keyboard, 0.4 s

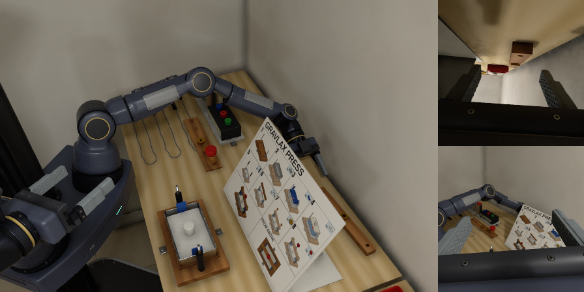R -263 496 478, 49 7 87, 86 -19 -47, 110. L 258 937 883, 33 50 -80, 92 0 39, 80. Base. Camera 993, -3 67 74, 100 5 0

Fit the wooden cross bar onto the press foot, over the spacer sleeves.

L> d1 f2 s4
